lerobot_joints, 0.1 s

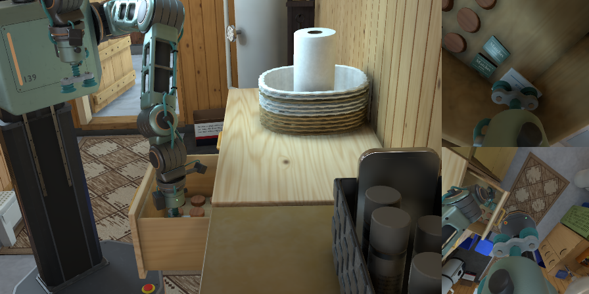R joints 160 -4 29 109 10 -52 20, 459 -70 1143, 0 0 -100, 0 -100 0, 40. L joints 103 -8 26 79 26 -23 -103, 562 62 779, 0 0 -100, 96 -29 0, 0. Torso joints 689. Camera 1384 -457 1452, -69 57 -44, 66 75 -6
{"right_j1.pos": 160.4, "right_j2.pos": -3.5, "right_j3.pos": 29.1, "right_j4.pos": 109.1, "right_j5.pos": 10.5, "right_j6.pos": -51.5, "right_j7.pos": 20.4, "right_grip.pos": 100, "left_j1.pos": 103.2, "left_j2.pos": -8.4, "left_j3.pos": 26.0, "left_j4.pos": 78.8, "left_j5.pos": 25.7, "left_j6.pos": -23.0, "left_j7.pos": -103.0, "left_grip.pos": 0, "t1.pos": 689.1}

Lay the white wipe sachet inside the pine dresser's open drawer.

{"right_j1.pos": 160.4, "right_j2.pos": -3.5, "right_j3.pos": 29.1, "right_j4.pos": 109.1, "right_j5.pos": 10.5, "right_j6.pos": -51.5, "right_j7.pos": 20.4, "right_grip.pos": 100, "left_j1.pos": 98.3, "left_j2.pos": -9.5, "left_j3.pos": 24.1, "left_j4.pos": 74.8, "left_j5.pos": 24.5, "left_j6.pos": -21.6, "left_j7.pos": -103.3, "left_grip.pos": 0, "t1.pos": 689.1}
